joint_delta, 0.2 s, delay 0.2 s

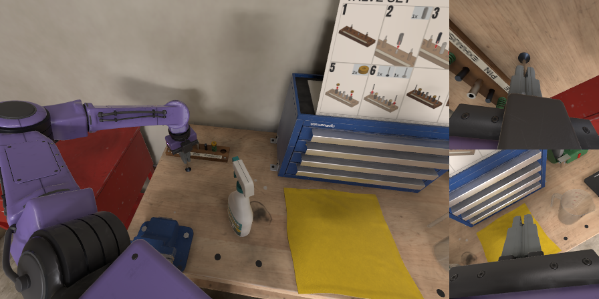R joints 125 77 89 138 -73 -94 -93, 462 -227 1272, 76 7 -64, 9 -100 -1, 4. L joints 139 79 22 106 -64 -81 -66, 436 445 949, 0 0 -100, -94 35 0, 4. Torso joints 832. Base. Head 35 48. Camera 115 45 1546, 55 38 -74, 57 -82 0

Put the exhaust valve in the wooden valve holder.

R500501500501500500500499 L571525502518538406538499 B500500500 E499500
